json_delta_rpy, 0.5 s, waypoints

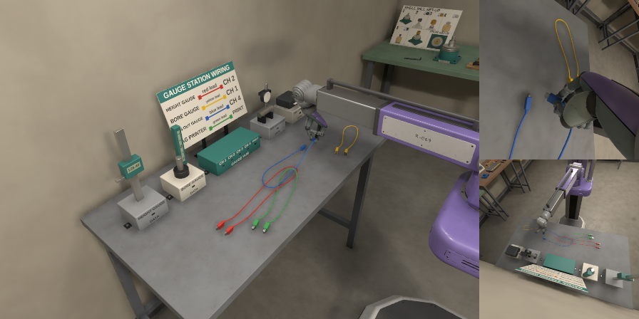R 709 -176 928, 8 32 -94, -54 -78 -31, 1, tips 19 54 114, 21 75 124, 3 66 125, -8 25 74, -19 28 73. Base. Camera 102 924 1720, 56 -59 -58, -76 -65 -6

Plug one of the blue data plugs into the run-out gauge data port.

{"arm": {"position": {"x": -7.4, "y": -1.8, "z": 12.4}, "rotation": {"roll": 30.0, "pitch": -16.0, "yaw": 4.3}, "grip": 0.00, "thumb": {"thumb_x": -0.5, "thumb_y": 16.4, "thumb_z": -12.5}, "index": {"index_x": 0.0, "index_y": -10.4, "index_z": -1.0}, "middle": {"middle_x": 0.7, "middle_y": -8.6, "middle_z": -2.8}, "ring": {"ring_x": 0.1, "ring_y": 0.5, "ring_z": 2.3}, "little": {"little_x": 2.6, "little_y": 0.5, "little_z": -1.1}}}
